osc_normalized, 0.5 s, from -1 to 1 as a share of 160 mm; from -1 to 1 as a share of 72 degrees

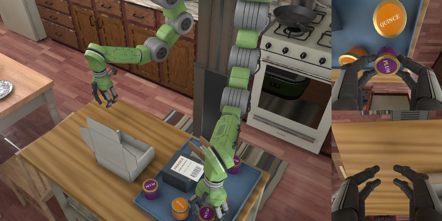R 426 -298 123, 0 0 -100, 0 100 0, 30, tips 18 -23 146, 18 23 146, -18 23 147, -18 -23 147. L 621 358 81, 18 0 -98, 0 100 0, 44, tips 19 30 146, 18 -30 146, -18 -28 146, -18 28 146. Base. Camera 1086 593 1004, -58 -47 -67, -60 80 -4

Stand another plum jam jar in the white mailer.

[-0.002, -0.002, 0.000, 0.000, 0.000, 0.000, 0.52, 0.000, 0.000, 0.000, 0.000, 0.000, 0.000, 0.000, 0.000, 0.000, 0.000, 0.000, 0.000, -0.111, -0.554, 0.359, -0.008, -0.003, 0.007, 0.53, 0.000, 0.000, 0.000, 0.000, 0.000, 0.000, 0.000, 0.000, 0.000, 0.000, 0.000, 0.000, 0.000, 0.000, 0.000]
